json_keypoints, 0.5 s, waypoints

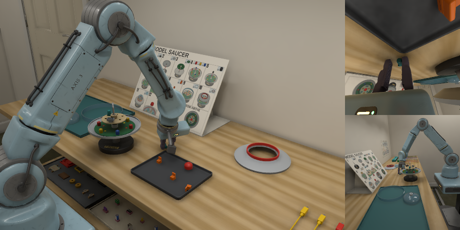R 543 -1 14, 14 31 -94, -91 41 0, 23. Base. Camera -133 -666 552, 67 62 -41, 68 -74 0
{"arm": {"points": [525.7, -38.4, 127.2, 562.5, -10.1, 14.5, 523.1, 7.6, 14.3]}, "base": [0.0, 0.0, 0.000]}

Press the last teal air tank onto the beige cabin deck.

{"arm": {"points": [525.6, -38.6, 127.2, 551.9, -5.5, 14.4, 533.6, 2.7, 14.4]}}
